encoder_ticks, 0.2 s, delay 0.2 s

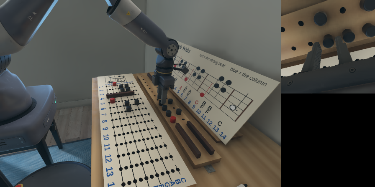R joints -3 59 67 0 54 3, 610 25 32, 0 0 -100, -1 -100 0, 30. Torso joints 506. Base. Camera 359 -481 383, 25 83 -50, 96 -28 1
2018,2722,2812,2046,2658,2086,30,506,0,0,2048

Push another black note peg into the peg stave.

2019,2739,2811,2046,2643,2085,30,506,0,0,2048
